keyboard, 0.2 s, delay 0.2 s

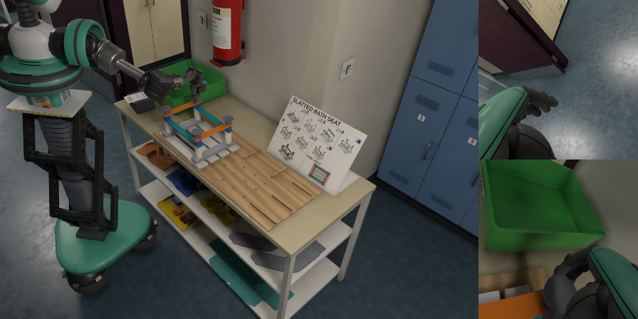R -206 1049 1719, 0 100 0, 1 0 100, 28, tips 15 25 124, 24 69 125, 6 67 124, -10 43 56, -22 42 51. L -1097 889 1807, 0 100 0, -14 0 -99, 96, tips 15 12 123, 21 -106 124, 4 -106 125, -13 -107 122, -28 -104 102. Base. Camera 1220, 1 65 76, 100 -2 0

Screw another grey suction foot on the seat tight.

R> a1 f1 s1 e9 x15
